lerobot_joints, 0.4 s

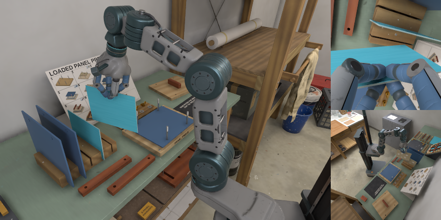R joints 33 -12 2 75 15 86 26, 554 -251 287, 27 -12 -96, 44 -87 23, 4, tips 0 -11 156, 11 0 157, 0 12 157, -12 0 157. Torso joints 545. Base. Camera 293 419 666, 8 -84 -54, -99 -11 2
{"j1.pos": 33.1, "j2.pos": -12.2, "j3.pos": 1.8, "j4.pos": 75.0, "j5.pos": 15.1, "j6.pos": 86.0, "j7.pos": 25.6, "grip.pos": 3, "thumb_x.pos": 0.0, "thumb_y.pos": -11.2, "thumb_z.pos": 156.2, "index_x.pos": 11.0, "index_y.pos": 0.0, "index_z.pos": 156.8, "middle_x.pos": 0.0, "middle_y.pos": 12.1, "middle_z.pos": 156.6, "ring_x.pos": -11.8, "ring_y.pos": 0.0, "ring_z.pos": 157.1, "t1.pos": 545.2, "forward.pos": 0.0, "left.pos": 0.0, "turn_left.pos": 0.0}

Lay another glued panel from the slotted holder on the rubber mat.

{"j1.pos": 33.4, "j2.pos": -12.5, "j3.pos": 1.5, "j4.pos": 75.2, "j5.pos": 15.1, "j6.pos": 86.0, "j7.pos": 25.6, "grip.pos": 0, "thumb_x.pos": 0.0, "thumb_y.pos": 10.5, "thumb_z.pos": 141.7, "index_x.pos": -22.5, "index_y.pos": 0.0, "index_z.pos": 130.9, "middle_x.pos": 0.0, "middle_y.pos": -19.9, "middle_z.pos": 132.6, "ring_x.pos": 22.7, "ring_y.pos": 0.0, "ring_z.pos": 130.8, "t1.pos": 545.2, "forward.pos": -41.8, "left.pos": 0.8, "turn_left.pos": -2.5}
